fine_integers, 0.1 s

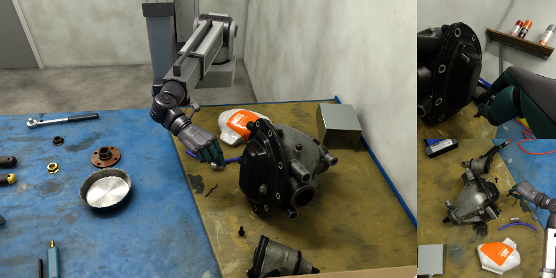R -11 -729 1038, 48 -39 -78, 41 -69 60, 0, tips 15 38 121, 16 60 122, 7 33 70, -8 29 64, -17 31 56. Camera -97 -1334 1703, 6 73 -69, 100 -8 0
-1062,-72942,103833,24254,7581,4917,0,1527,3802,12140,1599,6038,12191,695,3264,6983,-779,2879,6407,-1683,3116,5628

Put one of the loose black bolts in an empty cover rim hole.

-481,-70756,105613,22651,7262,5016,0,1827,5902,11240,1999,4038,11491,693,3272,6978,-801,2887,6249,-1652,3070,5748
